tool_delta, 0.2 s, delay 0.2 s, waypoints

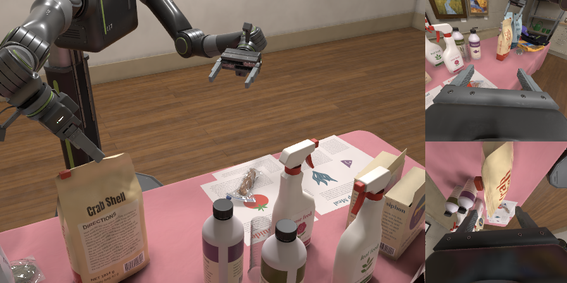R -253 486 770, 47 86 20, -61 16 78, 85. L 41 540 1210, -39 25 -88, -91 0 41, 99. Camera 1562, -1 52 85, 100 1 0

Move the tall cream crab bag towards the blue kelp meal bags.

R456534463500500500525 L500500500501500500500
